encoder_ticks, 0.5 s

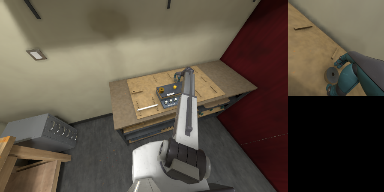R joints 26 81 285 27 -54 -48, 831 -299 864, -1 0 -100, 98 19 -1, 60, tips 15 10 122, 24 85 123, 6 85 123, -8 31 78, -19 32 70. Torso joints 686. Base. Camera 28 163 1658, 60 -6 -80, -9 -100 0
2347,2969,285,2351,1437,1503,60,15,10,122,24,85,123,6,85,123,-8,31,78,-19,32,70,686,0,0,2048

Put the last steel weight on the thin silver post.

2348,2957,288,2356,1447,1496,59,15,11,122,24,82,123,6,83,123,-8,31,77,-18,32,70,686,0,0,2048
